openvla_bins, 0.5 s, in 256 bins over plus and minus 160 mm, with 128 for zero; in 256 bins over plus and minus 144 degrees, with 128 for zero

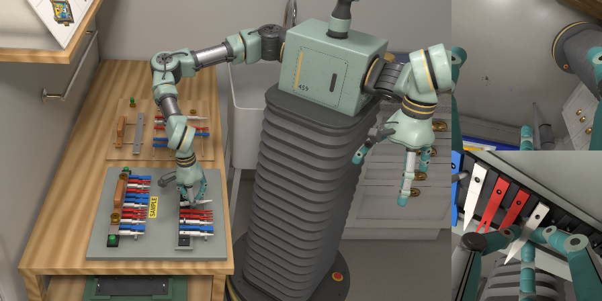R -100 156 1448, 11 82 57, -5 -56 82, 12, tips 0 -16 147, 10 8 145, -10 8 145. L 351 49 953, -7 82 57, -81 -38 45, 142, tips 0 82 147, 71 -41 147, -71 -41 147. Base. Camera 1818, 7 -82 -57

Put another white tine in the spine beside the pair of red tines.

128 132 131 127 128 128 0 128 128 128 128 128 128 128 128 128 128 128 128 128 128 128 255 128 128 128 128 128 128 128 128 128 128 128 128
